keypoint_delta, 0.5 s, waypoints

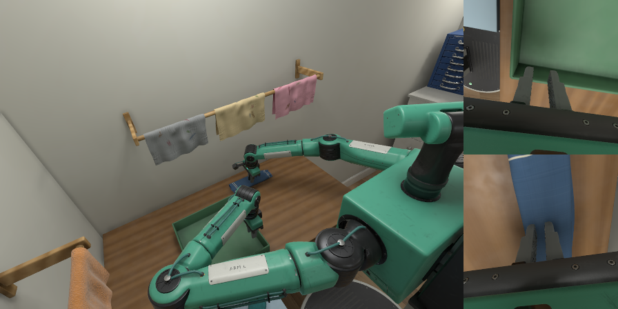R -7 912 967, -8 99 13, -45 -15 88, 13. L -24 817 558, 0 100 0, -46 0 89, 22. Base. Camera 1730, -8 60 80, 99 13 0

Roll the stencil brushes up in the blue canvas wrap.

R497501505502500498498498506 L500500500 B500500500
